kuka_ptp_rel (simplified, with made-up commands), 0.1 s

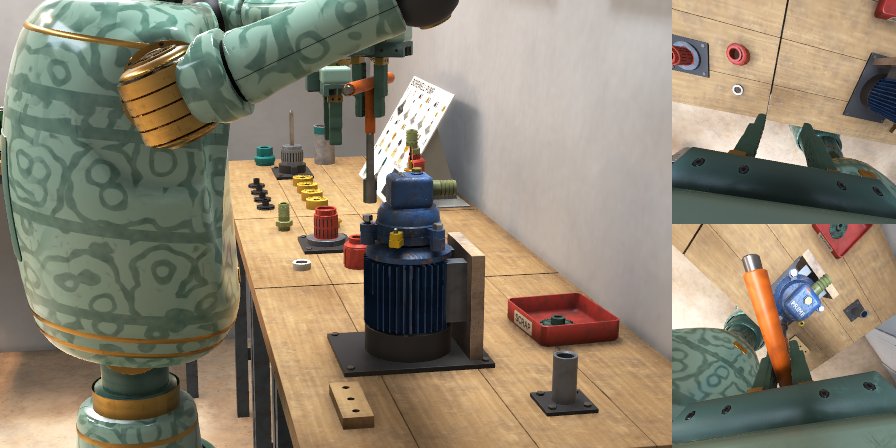R joints 121 16 -83 110 -103 116 -3, 345 -15 371, 0 -1 -100, 87 -49 1, 16. L joints 135 78 -116 132 140 -113 90, 344 327 279, 0 -1 -100, -1 -100 1, 49. Torso joints 322. Base. Camera 56 -1556 582, 15 96 -23, 99 -15 -1

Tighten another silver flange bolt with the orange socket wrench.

R: PTP_REL {A1 -0.66, A2 -0.45, A3 -0.23, A4 0.32, A5 -0.43, A6 -0.58, A7 0.88}
R: GRIP(0.1)
